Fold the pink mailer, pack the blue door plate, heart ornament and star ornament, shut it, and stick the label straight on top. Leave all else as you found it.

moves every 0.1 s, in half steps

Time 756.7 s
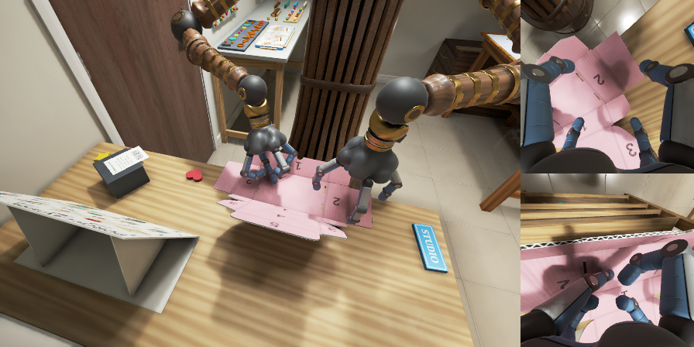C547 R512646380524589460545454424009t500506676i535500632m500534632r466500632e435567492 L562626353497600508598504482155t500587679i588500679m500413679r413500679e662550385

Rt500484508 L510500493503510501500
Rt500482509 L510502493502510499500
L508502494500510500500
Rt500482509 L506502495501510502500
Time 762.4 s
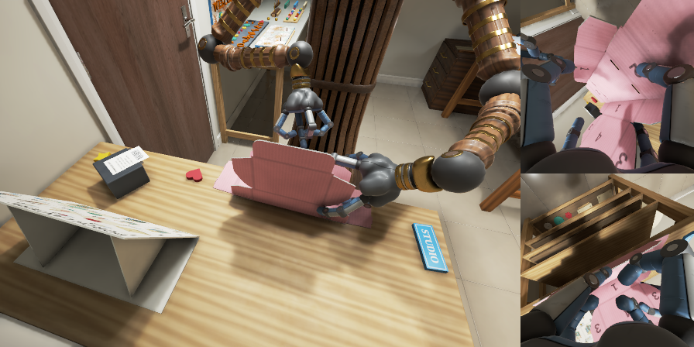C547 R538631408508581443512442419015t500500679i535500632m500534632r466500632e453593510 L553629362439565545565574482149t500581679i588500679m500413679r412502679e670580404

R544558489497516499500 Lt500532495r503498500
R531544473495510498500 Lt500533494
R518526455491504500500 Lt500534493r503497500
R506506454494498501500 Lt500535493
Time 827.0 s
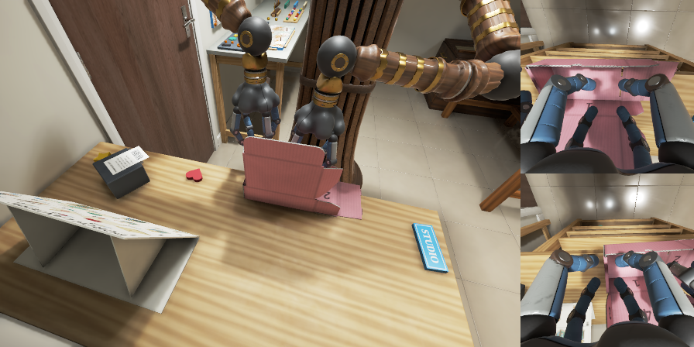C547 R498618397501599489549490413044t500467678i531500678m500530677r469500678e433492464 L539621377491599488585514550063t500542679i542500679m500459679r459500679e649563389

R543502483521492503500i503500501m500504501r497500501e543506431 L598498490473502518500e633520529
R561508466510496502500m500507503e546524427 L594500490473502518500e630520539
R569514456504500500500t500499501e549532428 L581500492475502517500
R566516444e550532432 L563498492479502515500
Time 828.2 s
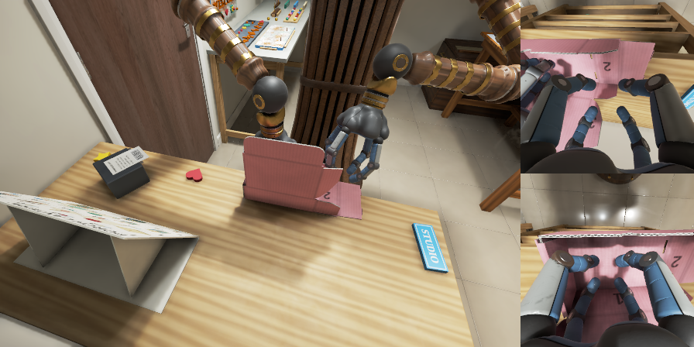C547 R512641376510600499552494415048t500466679i534500679m500534679r467500678e446516444 L558620367473589464581541541063t500542679i542500679m500459679r459500679e681568399

R496534502 L493504452e488486490
R499526503 L495504446e490484489
R501524502r499499501 L498506443e490488489
R502524499 L497508445e488494490
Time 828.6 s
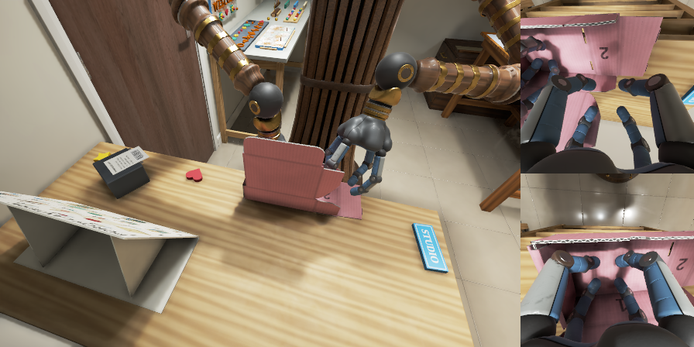C547 R512643376511599498552493415045t500469677i534500679m500534679r467502677e446518444 L557621356473589464581541541063t500542679i542500679m501459678r459500679e679565396

R502524499t500497502 L494508449e488494490
Rt500498501i497500499m500497499r500498501 L493510456m498499501
Rt500502500i493500498m500492497r505498499 L497504472
Rt500505498i489500495m500488495r509499497 L504498494m497498501
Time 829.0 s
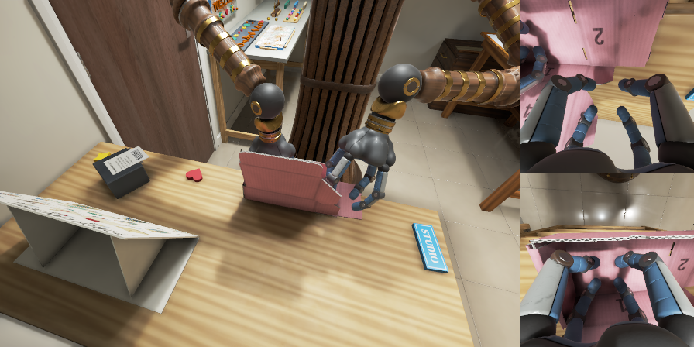C547 R512644376510599498551493414042t500469677i531500678m500531678r468501677e446518444 L556623347473589464581541541062t500542679i542500679m502460679r459500679e677564395

Rt500506498i488500494m500488494r511499496 L519492524
Ri493500497m500493497r506499498 L536488553m497497500
Rt500499502i498500500m500498500r501499500 L553488556504498498500e549500522
Rt500497503i502500501m500503501r498499501 L563494544511498495500m501500500
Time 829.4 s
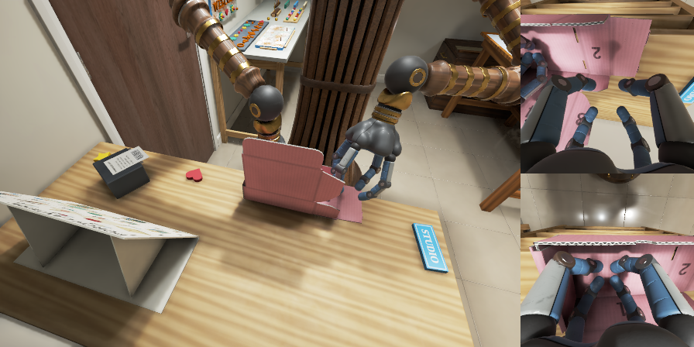C547 R512645376510599499551494414024t500476673i521500673m500520673r478501673e446519444 L563621355473589464581541542065t500542679i542500679m498457679r459500679e684565399

Rt500496504i504500502m500505502r496499502 L562504525521500492500
Rt500494504i506500502m500506502r494500503 L555514510529500490500
Rt500493505i506500503m500506503r493500504 L551518503534500487500
Ri505500503m500506503r492500504 L550518501534500487500
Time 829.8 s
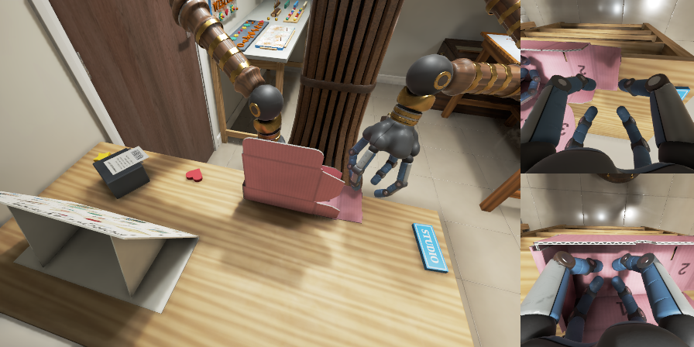C547 R512645376510599498552493415031t500476673i527500676m500526676r476500674e446519444 L576624359480596481584527548064t500542679i542500679m500458679r459500679e690563400

Rt500493505i504500502 L550520497534498487500
Rr492500504 L547524496532498488500e494486488
R504516503t500493505i502500501m500503501r492500504 L529516496521500494500
Ri502500501 L511504499
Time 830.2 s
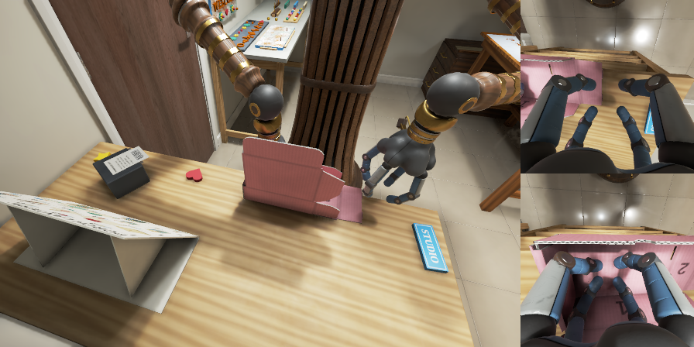C547 R512644376511599498552493415035t500475674i530500678m500530678r475500674e446519444 L585628359487599502584510553064t500542679i542500679m500458679r459500679e690560399

Rt500492505r491500504 L501500502501500497500
hold
Lr499500500
Rm500501500 L500498500500500500500t500512503i512500503m500488503r487500503
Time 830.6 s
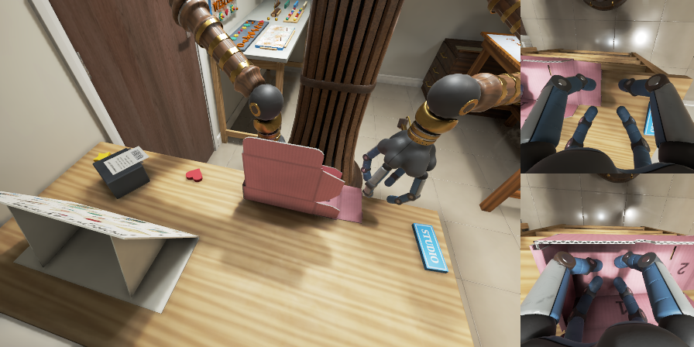C547 R512644376511599498552493415037t500475674i531500678m500531678r475499675e446519444 L585629359488599503585509553064t500542679i542500679m500458679r458500679e690560398

Ri501500500 Lt500543504i543500504m500457504r457500504
Rt500492504 Lt500571493i569500496m500434496r430500496
Lt500571482i580500480m500423481r430500486
Lt500551478i557500478m500442478r443500478
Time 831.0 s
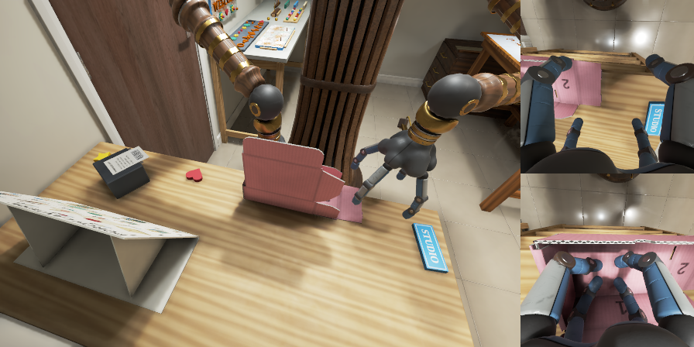C547 R512644376511599498552493415038t500475674i532500678m500532678r475499675e446519444 L586628359488599503585509553195t500611675i608500678m500394678r394500679e690560398

Lt500526484
hold
hold
Lt500508493
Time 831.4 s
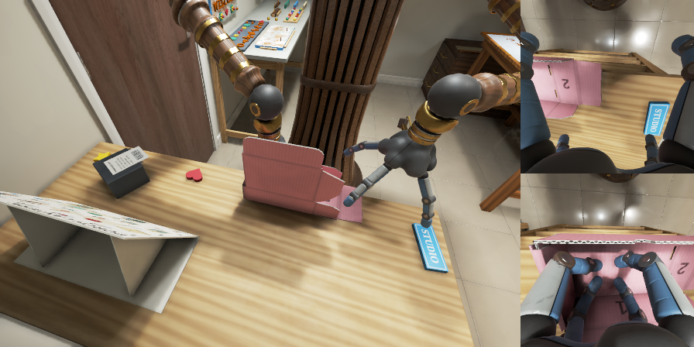C547 R512644376511599498552493415038t500474674i532500678m500532678r475499675e446519444 L586628359488599503585509553195t500635661i637500662m500362662r362500662e690560398

Rt500494504i499500499m500499500r494501503
hold
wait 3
L500502500
L494510496499502498500
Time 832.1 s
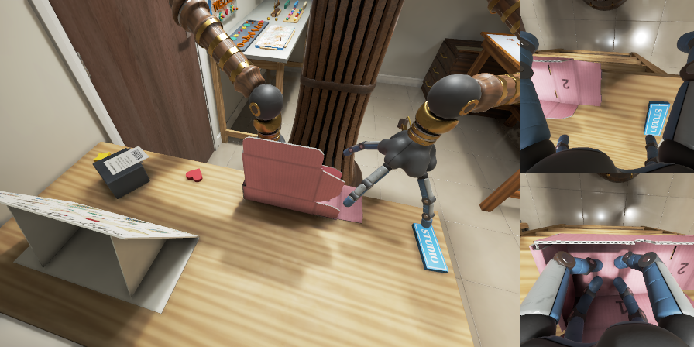C547 R512644376511599498552493415037t500475674i531500677m500531678r475499675e446519444 L585629359488599503585509552195t500637659i637500662m500362662r362500662e690560398

Rt500493504r493501503 L487520491500504496500t500495504i498500501m500503501r502500501
L481528489499504494500t500490508i491500504m500509504r509500504
L481532489499504494500t500487511i487500508m500513507r513500507
L486528494498504496500t500490509i487500508m500512508r512500508
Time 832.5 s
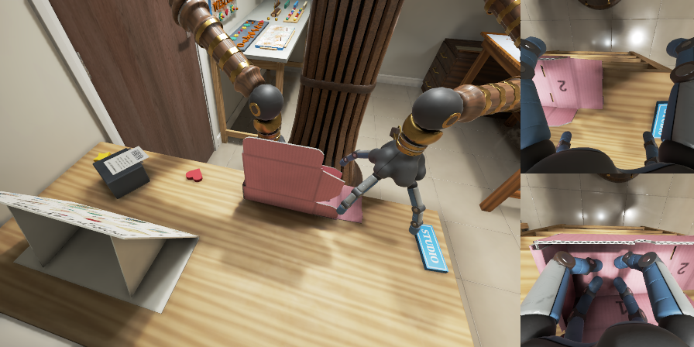C547 R512644376511599498552493415037t500475674i531500677m500531678r475499675e446519444 L582635356492600503587505550195t500626669i628500668m500372667r372500667e684561396

Rr494501503 L493518499t500501499i499500501m500501501r501500501
L496512502497500499500t500491503i485500506m500515506r515500506
Rt500494504 L498510501t500501499i500500499m500501500r501500500
L496510502t500501500
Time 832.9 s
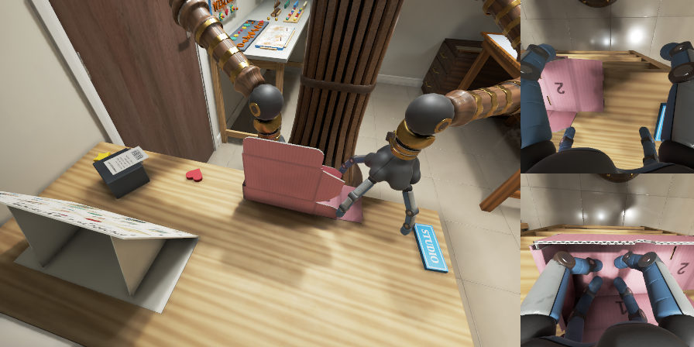C547 R512644376511599498552493415037t500475674i531500677m500531678r475499675e446519444 L581638356493600502587505549195t500620671i618500672m500381672r381500672e682562396

L496510502t500507496i509500495m500491495r491500495
L498510501i506500497r495500497
L498508501499500498500m500497498
Rt500493504 L499508503t500503497i504500497m500496497r496500497
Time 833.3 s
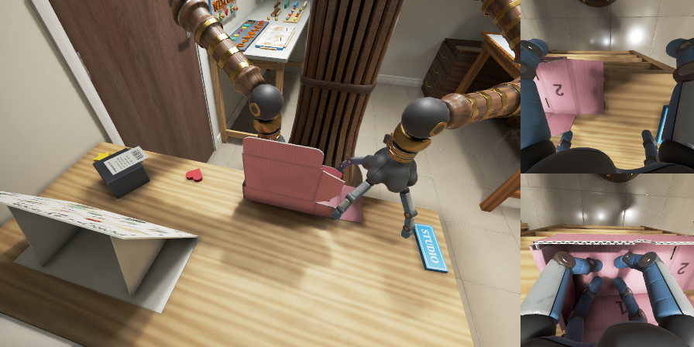C547 R512644376511599498552493415037t500475674i531500677m500531678r475499675e446519444 L580640356493600502587505549195t500627667i627500668m500373667r373500668e681563396

L499506503t500501499i502500499m500498499r498500499
L498506501t500505496i506500497m500494497r494500497
L496506502t500501499i501500499m500499499r498500499
L496502502
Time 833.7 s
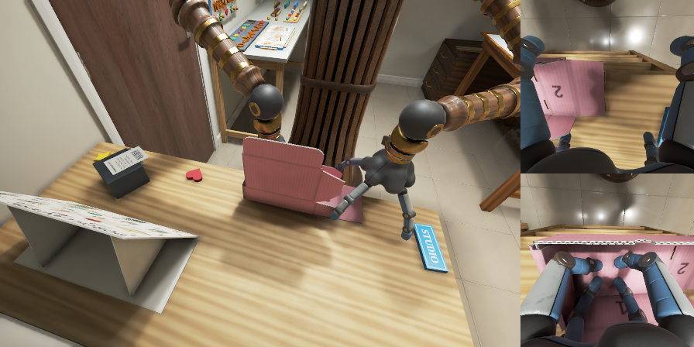C547 R512644376511599498552493415037t500475674i531500677m500531678r475499675e446519444 L580642356494600501587505549195t500631664i631500665m500369665r369500665e680564396

L496498502t500497503m500502501e495494494
L496498502498500501500t500498501i498500501m500502501r501500500
L495498503t500493504i489500506m500511506r510500505
L495498503t500496503i496500503m500504503r504500502
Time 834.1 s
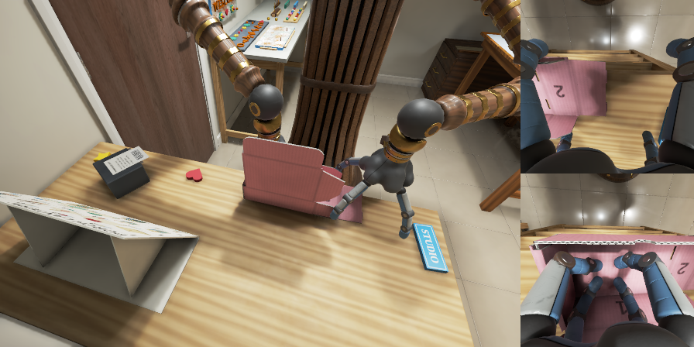C547 R512644376511599498552493415037t500475674i531500677m500531678r475499675e446519444 L579641357493600501587506549195t500627667i627500667m500373667r372500666e680563395

L495496503498500501500i496500504m500504504r505500504
Lt500499502m500501502
L496498502499500503500t500498502i497500503m500504503r503500503
L496498502499500503500t500497503i496500503m500504503r504500503
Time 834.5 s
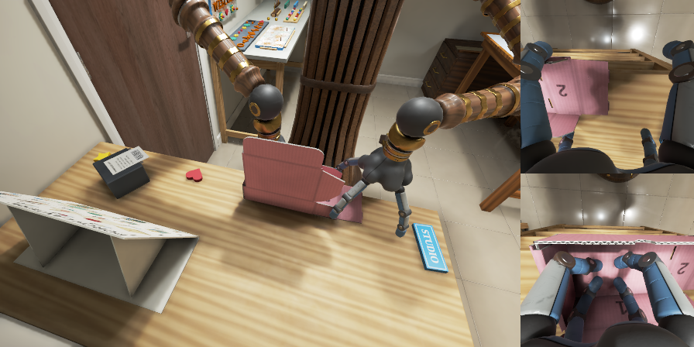C547 R512644376511599498552493415037t500475674i531500677m500531678r475499675e446519444 L578641357492600500587507549195t500623670i622500671m500378672r377500671e680563396

L495498503496500502500t500496503i494500504m500505503r505500503
L495498503t500496503m500504503r505500503
L495498503497500499500t500495503i494500503m500505503r505500503
L495498503496500500500t500496503i495500503m500499500r504500503
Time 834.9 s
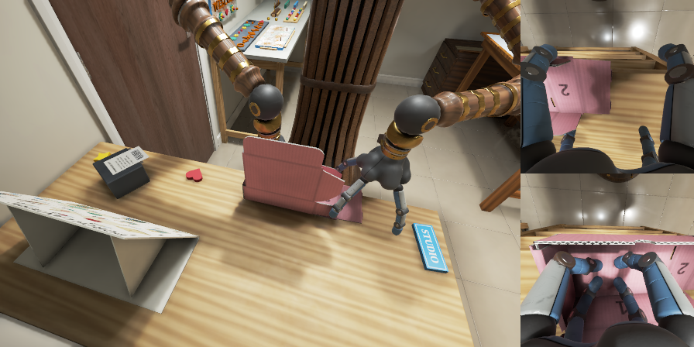C547 R512644376511599498552493415037t500475674i531500677m500531678r475499675e446519444 L577640357492600497587509549195t500618674i617500675m499383675r383500674e680563396

L495498503t500496502i495500503r503500502
L495498503497500499500t500496502i495499503r504500503
L495498503496500500500t500496502i494499503m501499499r505500503
L493500504t500497502i499499501r505500503
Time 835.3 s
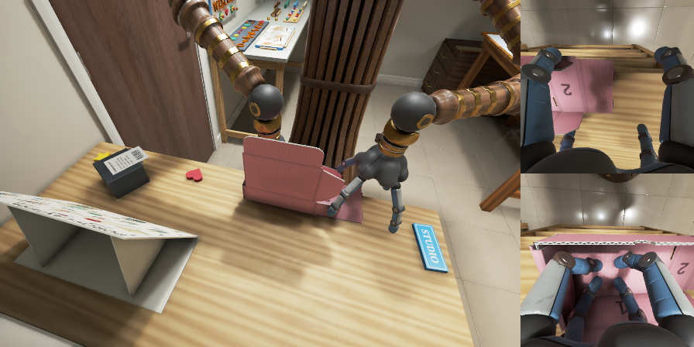C547 R512644376511599498552493415037t500475674i531500677m500531678r475499675e446519444 L576640358491600495587510549195t500614677i612500678m499381674r386500677e680564396

L493500504496500500500t500495502i501500499r506500502
L493498504t500498501r506500501
L495498503497500499500t500496501
L495500503496500500500t500494500i499499500m501502500r503500500
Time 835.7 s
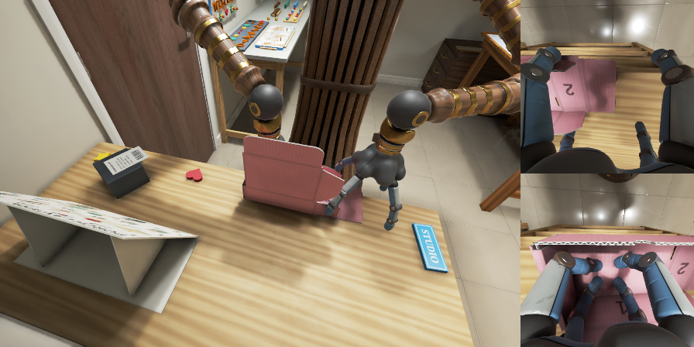C547 R512644376511599498552493415037t500475674i531500677m500531678r475499675e446519444 L574640358491599492587511548195t500608679i613501677m500381673r394500679e679564396

L493500504496500500500t500496501i488499504m500512505r510500503
L494500505496500500500t500489503i474499507m500525508r524500505
L493500504496500500500t500485504i468499507m501530508r531500505
L495500503495500498500t500480504i465499505m501534507r534500503
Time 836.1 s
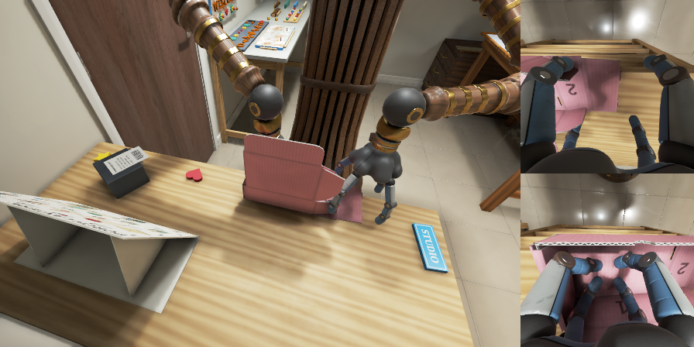C547 R512644376511599498552493415037t500475674i531500677m500531678r475499675e446519444 L573640358491599489587513548168t500593682i587501684m499406681r420500684e679564396

L495500503495500498500t500478501i466499500m501534506r530500497
L496500505496500500500t500482499i474499498m501527503r522500495
L494500505496500500500t500484497i480499495m501523499r517500494
L493500504495498498500t500496498i497499498m501507498r500500498
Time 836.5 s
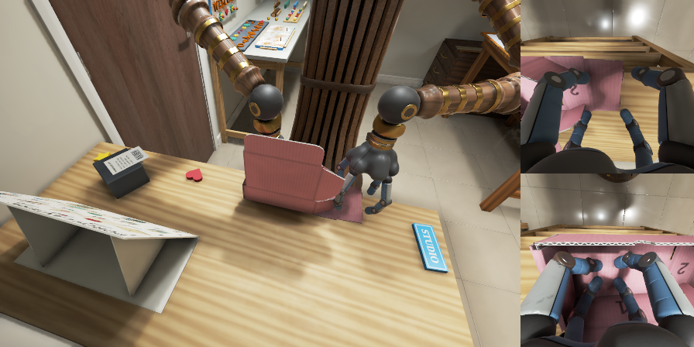C547 R512644376511599498552493415037t500475674i531500677m500531678r475499675e446519444 L571640359492599485587514548112t500570681i555501681m499438684r449500679e678565396

L493500504t500512498i520499499m501485497r477500501
L495500503497500499500t500522498i535499498m501470496r461500500
Lt500519498i534499497m501471495r466500499
Li526499496m501477495
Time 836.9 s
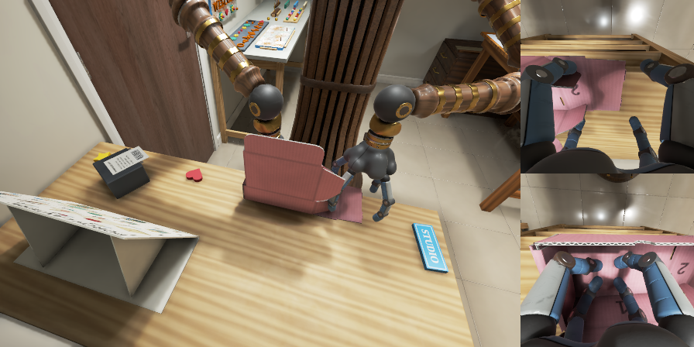C547 R512644376511599498552493415037t500475674i531500677m500531678r475499675e446519444 L571640359493598484587515548160t500591679i589501679m499411680r412500680e677565395

Li517499497m501485496
Li511499497m502491497
Li505499498
Li501499500m502499500
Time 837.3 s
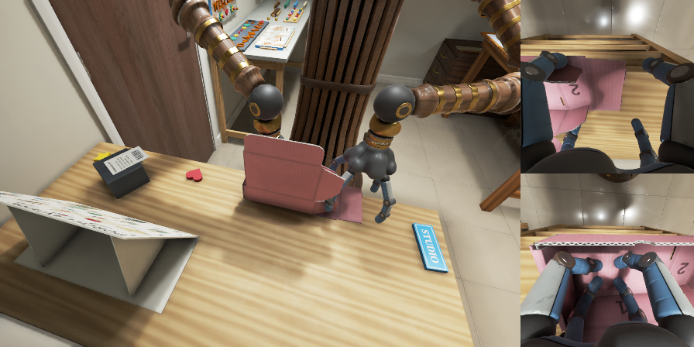C547 R512644376511599498552493415037t500475674i531500677m500531678r475499675e446519444 L570640359493598484587515548173t500592679i602501677m500400677r408500679e677565395

Li498499501m501502501
Li496498501m501503501
Li494498501m501505501
Li493498501m501506501
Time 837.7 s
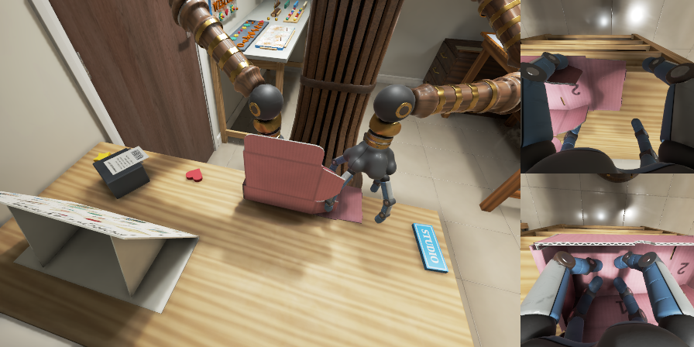C547 R512644376511599498552493415037t500475674i531500677m500531678r475499675e446519444 L570640359492598484587515548171t500593679i599500677m500402677r408500679e677565395

L500500500i493499502m501506502
Li493499502m501506502
Lt500502500m501505501
L498500501498500501500t500497500i494500501m500505501r502500500
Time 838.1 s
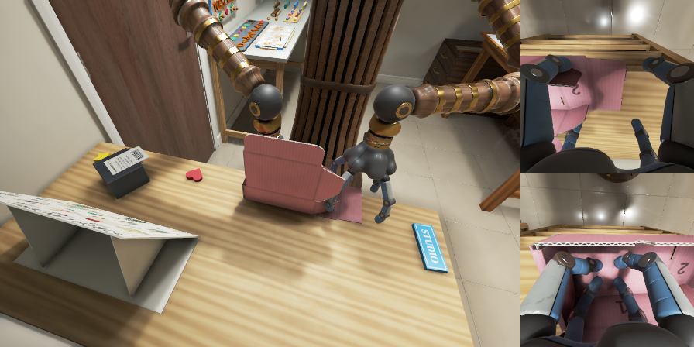C547 R512644376511599498552493415037t500475674i531500677m500531678r475499675e446519444 L570640359492598484587515548167t500593679i594500679m500407679r408500679e677565395

L495500503t500493501i487500502m500513502r512500501
L495500503498500501500t500485501i476500501m500524501r524500501
L495500503t500475500i461500498m501539498r538500498e494494496
L493500504498500501500t500478499i467499497m501533497r531500497
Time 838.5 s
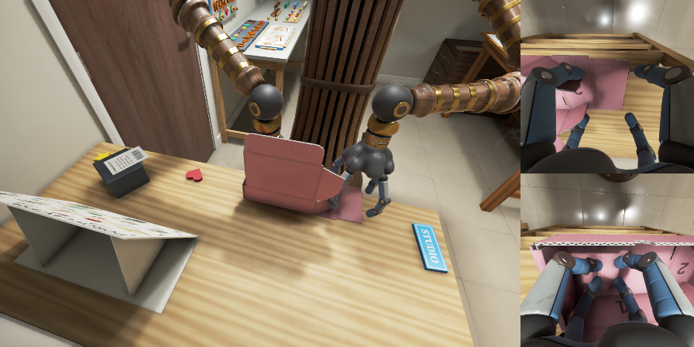C547 R512644376511599498552493415037t500475674i531500677m500531678r475499675e446519444 L569640360492598483586516548115t500572680i564501679m499436679r438500679e676565395

L493498504t500504499i511499499m501489499r488500499
L493498504498502501500t500514500i528499500m502472500r475500501
L493498504t500507500i525499500m502475500r484500501
L493500504499500503500t500499499i514499498m502486498r495500499
